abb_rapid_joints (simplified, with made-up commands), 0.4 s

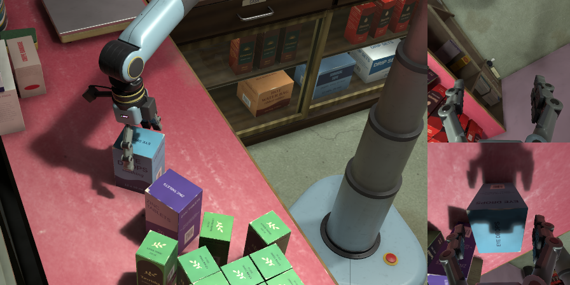R joints 8 45 54 55 -75 -109, 349 -598 107, 3 14 -99, -99 16 0, 104. L joints 48 0 50 0 -98 0, 615 241 263, 0 0 -100, 0 100 0, 104. Torso joints 683. Camera 1183 -370 1047, -68 -6 -73, -15 99 6
T_ROB_R: MoveAbsJ [8.3,44.7,54.1,55.0,-75.1,-108.9], v10, fine, tool0;
T_ROB_R: g_MoveTo 103.9;
T_ROB_L: MoveAbsJ [48.3,0.0,49.6,0.0,-97.9,0.0], v10, fine, tool0;
T_ROB_L: g_MoveTo 104.0;
Set_torso [682.6];

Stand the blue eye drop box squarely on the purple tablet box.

T_ROB_R: MoveAbsJ [7.8,44.7,54.9,54.6,-74.9,-108.2], v10, fine, tool0;
T_ROB_R: g_MoveTo 70.9;
